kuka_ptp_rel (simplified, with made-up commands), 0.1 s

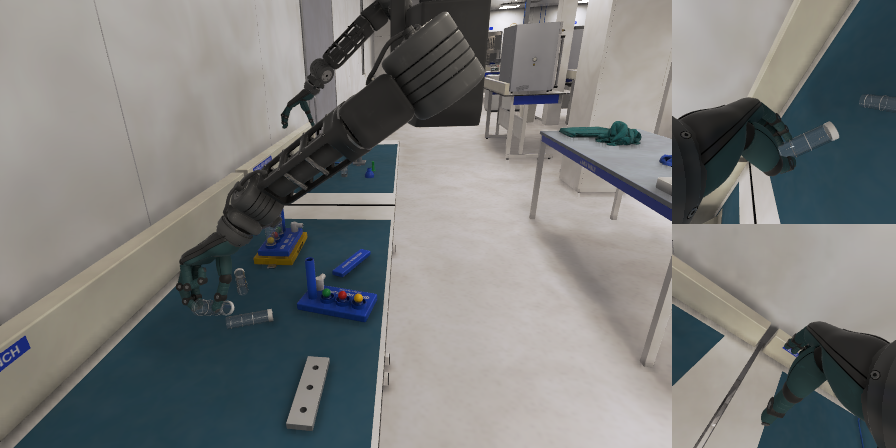R joints -17 131 -11 116 83 -16 50, 505 -427 327, 0 0 -100, 100 0 0, 96, tips 15 -12 123, 21 106 124, 4 106 125, -13 107 122. L joints 62 93 -98 109 25 -34 46, 440 562 155, 3 39 -92, -100 8 0, 24, tips 15 -26 124, 24 -65 126, 7 -65 125, -10 -42 56. Torso joints 575. Base. Camera 78 1127 555, 18 -91 -38, -98 -17 -5

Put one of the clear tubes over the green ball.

R: PTP_REL {A1 -0.04, A2 0.00, A3 0.05, A4 -0.01, A5 -0.04, A6 -0.01, A7 0.06}
L: PTP_REL {A1 -1.86, A2 0.23, A3 -1.71, A4 5.16, A5 -9.78, A6 -5.61, A7 2.68}
L: GRIP(8.9)
